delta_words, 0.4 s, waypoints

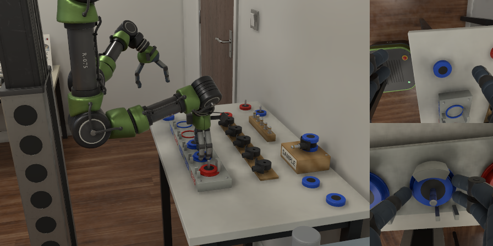R 37 616 1233, 1 100 0, 20 0 -98, 50, tips 0 -33 146, 12 33 147, -12 34 147. L -150 526 1727, 12 99 1, 99 -12 7, 104, tips 0 61 146, 12 -60 147, -12 -60 147. Base. Camera 1510, -1 39 92, 100 3 0

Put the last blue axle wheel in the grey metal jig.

R right 31 up 47 near 15 cw 13 open 13t500493500i500506500m500505500 L right 127 down 20 near 14 tipaway 1 cw 8 tipleft 1 close 31t500484500i500515500m500515500 B501500500
